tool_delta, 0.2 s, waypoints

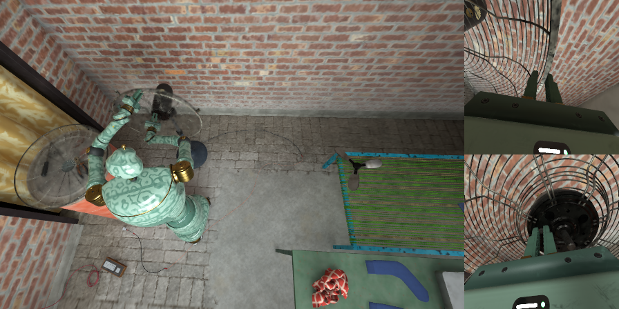R -655 1303 924, 4 -3 100, 88 47 -2, 9. L -633 1010 891, 38 -1 92, -4 -100 1, 16. Base. Camera 2359, -4 91 40, 100 4 0

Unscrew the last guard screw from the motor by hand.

R500502501500500444491 L499502500499500502484 B500500500
